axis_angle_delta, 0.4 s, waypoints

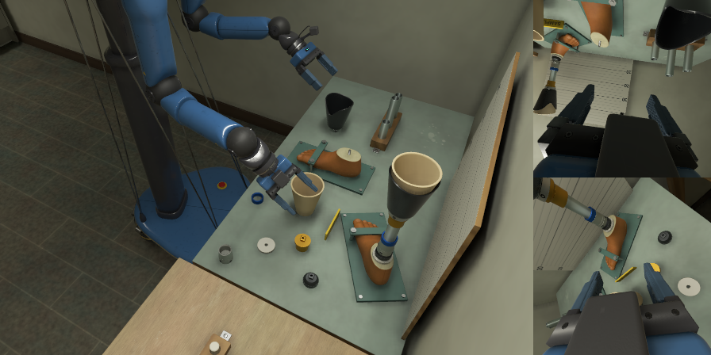R 482 -418 221, 71 -13 -69, -60 -62 -51, 74. L 515 61 280, 76 -38 -53, 45 89 1, 94. Base. Camera 491 -1100 1044, -10 67 -74, 99 15 0

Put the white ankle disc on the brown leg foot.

right position: -7.8 -0.2 -11.6; rotation: -0.74 0.53 -0.41 26.4
left position: 0.0 0.0 0.0
base: 0.0 0.0 0.0
